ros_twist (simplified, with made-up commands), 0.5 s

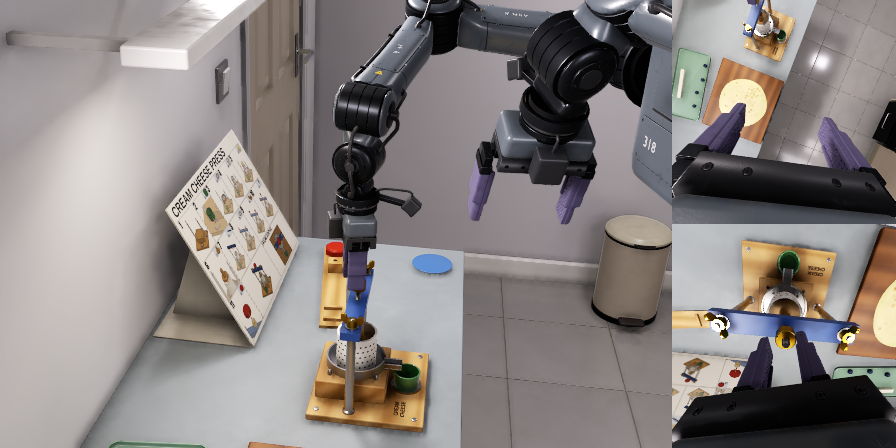R 502 -182 220, 0 1 -100, 0 100 1, 33. L 378 173 504, 1 -35 -94, -99 9 -4, 94. Base. Camera 730 1018 907, -14 -89 -44, -99 15 3

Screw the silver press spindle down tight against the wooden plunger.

right_twist: {linear: {x: 0.038, y: -0.029, z: -0.003}, angular: {x: 0.00, y: 0.00, z: 0.48}}
right_gripper: {position: 0.032}
left_twist: {linear: {x: 0.000, y: 0.000, z: 0.000}, angular: {x: 0.00, y: 0.00, z: 0.00}}
left_gripper: {position: 0.094}
cmd_vel: {linear: {x: 0.000, y: 0.000}, angular: {z: 0.000}}
